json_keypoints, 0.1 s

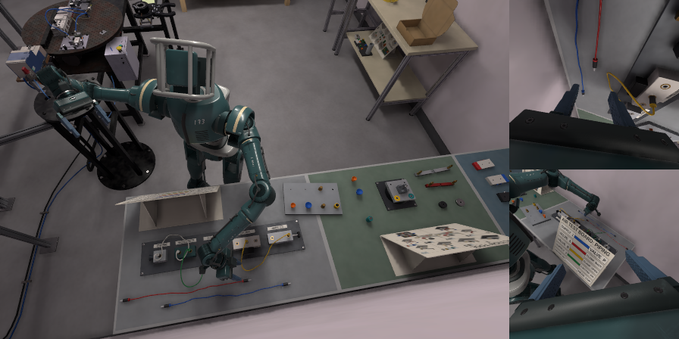R 330 -261 1361, 35 74 -58, 93 -19 32, 110. L 560 405 979, -2 54 -84, -91 -36 -21, 54. Base. Camera 665 489 2099, -46 -15 -88, -36 93 3
{"right": {"points": [288.3, -350.0, 1430.3, 270.2, -249.0, 1340.2, 390.7, -273.7, 1382.2]}, "left": {"points": [563.1, 339.4, 1079.5, 526.6, 391.2, 971.1, 594.0, 418.1, 986.7]}, "base": [0.0, 0.0, 0.000]}

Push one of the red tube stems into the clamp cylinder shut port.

{"right": {"points": [288.5, -350.2, 1430.2, 270.3, -249.2, 1340.2, 390.8, -273.8, 1382.1]}, "left": {"points": [578.1, 346.4, 1050.4, 535.2, 414.8, 954.2, 607.4, 430.7, 962.0]}, "base": [-0.1, 0.2, 0.000]}
